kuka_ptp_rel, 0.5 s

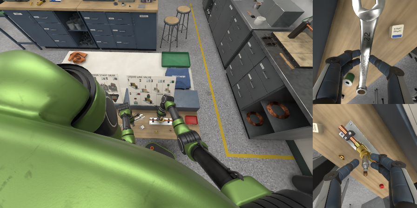R joints -43 26 50 31 -100 53, 394 150 909, 1 0 -100, 98 -18 1, 26, tips 0 -22 146, 12 21 146, -12 21 146. L joints 44 -18 97 5 -110 10, 240 371 874, 8 13 -99, -58 -80 -16, 16, tips 0 17 145, 12 -17 146, -12 -16 146. Torso joints 832. Base. Head 29 63. Camera 89 33 1817, 40 21 -89, 48 -88 0

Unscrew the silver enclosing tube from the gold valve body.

R: PTP_REL {A1 -0.75, A2 -12.17, A3 17.46, A4 0.27, A5 32.93, A6 51.18}
R: GRIP(24.3)
R: SET_thumb({thumb_x 0.0, thumb_y 1.7, thumb_z -0.2})
R: SET_index({index_x 0.0, index_y -1.3, index_z 0.8})
R: SET_middle({middle_x 0.0, middle_y -1.1, middle_z 0.8})
L: PTP_REL {A1 0.03, A2 0.11, A3 -0.14, A4 -0.01, A5 -0.01, A6 -0.03}
L: GRIP(1.8)
L: SET_index({index_x 0.0, index_y 1.2, index_z -0.5})
L: SET_middle({middle_x 0.0, middle_y 0.3, middle_z 1.1})
